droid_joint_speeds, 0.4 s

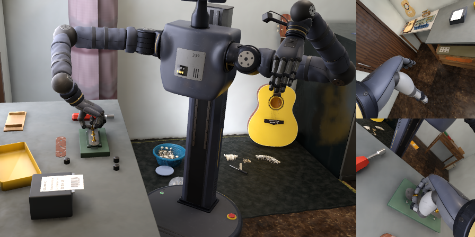R joints 97 54 -113 96 130 -77 -102, 432 -235 37, 0 -1 -100, -68 74 0, 1, tips 18 34 106, 19 57 108, 6 44 66, -10 41 58, -21 41 53. L joints 19 91 30 118 96 -100 29, 374 410 346, 0 0 -100, -100 0 0, 96, tips 15 12 123, 21 -106 124, 4 -106 125, -13 -107 122, -28 -104 102. Torso joints 589. Camera 1607 669 740, -83 -39 -40, -45 89 6

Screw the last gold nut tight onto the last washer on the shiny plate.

[0.24, 0.59, -0.26, 0.63, -0.44, 1.18, 1.83, 1.00, 0.000, 0.000, 0.000, 0.000, 0.000, 0.000, 0.000, 0.003, -0.006, -0.002, 0.003, -0.002, -0.001, 0.001, -0.002, 0.00, 0.03, 0.00, -0.02, 0.02, 0.01, 0.00, 0.00, 0.000, 0.000, 0.000, 0.000, 0.000, 0.000, 0.000, 0.000, 0.000, 0.000, 0.000, 0.000, 0.000, 0.000, 0.000, -0.006]
